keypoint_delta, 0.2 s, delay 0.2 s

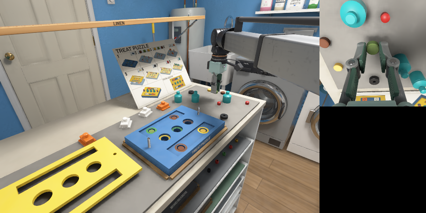R 249 316 764, -1 100 0, -71 0 -71, 21. Camera 387, -2 46 89, 100 4 0

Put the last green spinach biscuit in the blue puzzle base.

R434473414496500496502500502
